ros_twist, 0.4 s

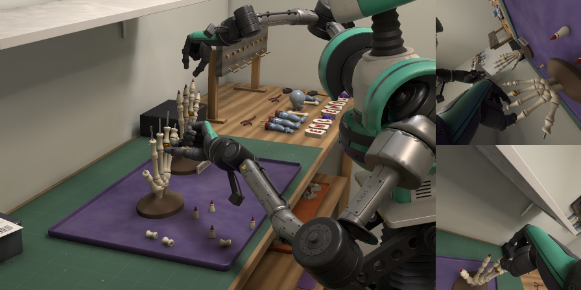R 458 -399 303, 27 -28 -92, 64 -66 39, 11, tips 15 29 124, 15 65 125, 6 44 74, -10 40 66, -21 39 60. L 503 -134 171, 92 -36 -13, 35 93 -9, 11, tips 15 -29 125, 15 -65 125, 6 -44 74, -10 -40 66, -21 -39 59. Base. Camera 489 1299 644, -6 -95 -31, -100 5 3

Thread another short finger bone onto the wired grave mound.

right_twist: {linear: {x: 0.000, y: 0.000, z: 0.000}, angular: {x: 0.00, y: 0.00, z: 0.00}}
right_gripper: {position: 0.011}
right_thumb: {thumb_x: 0.000, thumb_y: 0.000, thumb_z: 0.000}
right_index: {index_x: 0.000, index_y: 0.000, index_z: 0.000}
right_middle: {middle_x: 0.000, middle_y: 0.000, middle_z: 0.000}
right_ring: {ring_x: 0.000, ring_y: 0.000, ring_z: 0.000}
right_little: {little_x: 0.000, little_y: 0.000, little_z: 0.000}
left_twist: {linear: {x: -0.013, y: 0.105, z: -0.082}, angular: {x: 0.27, y: 0.68, z: 0.04}}
left_gripper: {position: 0.011}
left_thumb: {thumb_x: 0.000, thumb_y: 0.000, thumb_z: 0.000}
left_index: {index_x: 0.000, index_y: 0.000, index_z: 0.000}
left_middle: {middle_x: 0.000, middle_y: 0.000, middle_z: 0.000}
left_ring: {ring_x: 0.000, ring_y: 0.000, ring_z: 0.000}
left_little: {little_x: 0.000, little_y: 0.000, little_z: 0.000}
cmd_vel: {linear: {x: 0.000, y: 0.000}, angular: {z: 0.000}}
